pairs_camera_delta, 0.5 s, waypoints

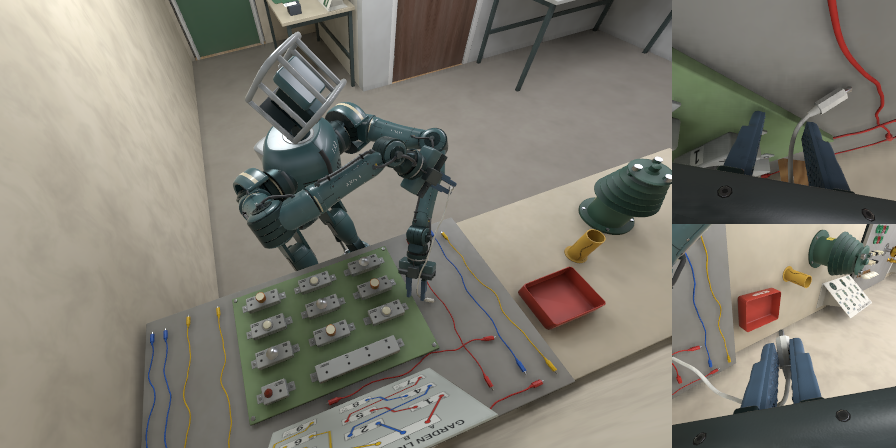R 287 -96 766, 81 31 49, 47 -85 -25, 12. L 268 238 1005, 3 97 25, 83 12 -55, 36. Base. Camera 1005, -9 -59 -80

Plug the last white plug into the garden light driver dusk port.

R: position x=+5 y=+4 z=-12 rotation rx=+0.2 ry=-0.1 rz=+0.0 grip=-12 | L: position x=+13 y=-31 z=-13 rotation rx=+0.3 ry=-2.0 rz=+2.5 grip=+1 | base forward=+0 left=-1 turn_left=-0.1
